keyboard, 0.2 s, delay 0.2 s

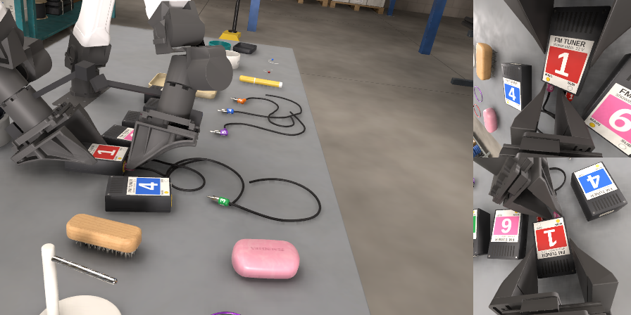R -195 363 690, 64 77 -1, -1 0 -100, 59. L -131 374 679, -15 84 -52, 1 52 85, 21. Camera 393, 6 45 89, 99 -12 0

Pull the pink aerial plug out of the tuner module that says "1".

R> x10 L> r1 s2 x21
